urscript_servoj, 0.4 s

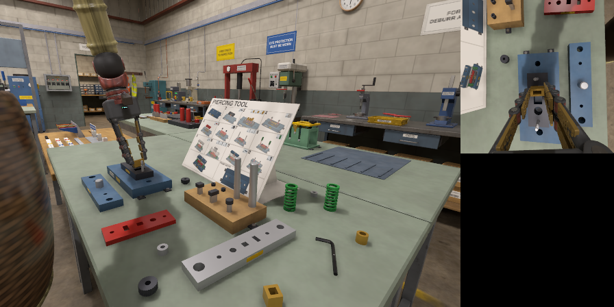R joints -22 17 52 92 -34 25 -20, 484 115 971, 6 -23 -97, -96 25 -12, 31. Torso joints 432. Base. Camera 58 -518 1178, 81 53 -26, 55 -83 2
servoj([-0.3883, 0.2978, 0.9049, 1.5984, -0.6021, 0.4335, -0.3494])
rq_move(194)
set_torso([0.432])
set_base([0.000, 0.000, 0.0000])

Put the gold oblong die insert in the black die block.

servoj([-0.3858, 0.3097, 0.9116, 1.5872, -0.6117, 0.4276, -0.3416])
rq_move(215)
set_base([0.000, 0.000, -0.0001])
